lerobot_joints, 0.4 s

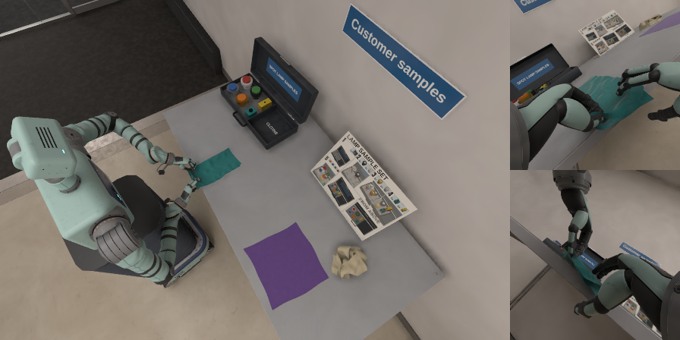R joints -1 21 -57 99 -83 -54 128, 364 -38 -8, 78 24 -58, 58 7 81, 60, tips 13 3 104, 18 75 106, 3 75 105. L joints 39 45 -73 118 13 -55 98, 387 32 21, 11 -36 -93, -90 36 -25, 0, tips 13 -37 102, 17 -47 105, 4 -46 104. Torso joints 295. Base. Camera 287 -636 1207, 27 34 -90, 76 -65 -2
{"right_j1.pos": -0.6, "right_j2.pos": 21.5, "right_j3.pos": -57.2, "right_j4.pos": 98.5, "right_j5.pos": -82.9, "right_j6.pos": -53.6, "right_j7.pos": 127.9, "right_grip.pos": 74, "right_thumb_x.pos": 12.8, "right_thumb_y.pos": 3.1, "right_thumb_z.pos": 104.4, "right_index_x.pos": 17.8, "right_index_y.pos": 75.3, "right_index_z.pos": 105.5, "right_middle_x.pos": 3.4, "right_middle_y.pos": 75.4, "right_middle_z.pos": 105.2, "left_j1.pos": 38.7, "left_j2.pos": 45.0, "left_j3.pos": -72.9, "left_j4.pos": 117.9, "left_j5.pos": 13.3, "left_j6.pos": -54.8, "left_j7.pos": 97.6, "left_grip.pos": 0, "left_thumb_x.pos": 12.6, "left_thumb_y.pos": -37.1, "left_thumb_z.pos": 102.4, "left_index_x.pos": 17.5, "left_index_y.pos": -47.4, "left_index_z.pos": 104.9, "left_middle_x.pos": 4.0, "left_middle_y.pos": -46.3, "left_middle_z.pos": 104.3, "t1.pos": 295.2, "forward.pos": 0.0, "left.pos": 0.0, "turn_left.pos": 0.0}

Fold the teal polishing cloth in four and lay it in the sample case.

{"right_j1.pos": 0.6, "right_j2.pos": 21.5, "right_j3.pos": -55.5, "right_j4.pos": 99.7, "right_j5.pos": -80.3, "right_j6.pos": -51.6, "right_j7.pos": 124.7, "right_grip.pos": 68, "right_thumb_x.pos": 12.8, "right_thumb_y.pos": 7.1, "right_thumb_z.pos": 104.4, "right_index_x.pos": 17.8, "right_index_y.pos": 74.3, "right_index_z.pos": 105.5, "right_middle_x.pos": 3.4, "right_middle_y.pos": 74.4, "right_middle_z.pos": 105.1, "left_j1.pos": 38.7, "left_j2.pos": 45.1, "left_j3.pos": -72.9, "left_j4.pos": 118.0, "left_j5.pos": 13.2, "left_j6.pos": -54.8, "left_j7.pos": 97.6, "left_grip.pos": 0, "left_thumb_x.pos": 14.6, "left_thumb_y.pos": -47.3, "left_thumb_z.pos": 98.3, "left_index_x.pos": 16.8, "left_index_y.pos": -37.5, "left_index_z.pos": 100.8, "left_middle_x.pos": 4.0, "left_middle_y.pos": -43.6, "left_middle_z.pos": 103.2, "t1.pos": 295.2, "forward.pos": -0.3, "left.pos": -0.2, "turn_left.pos": 0.0}
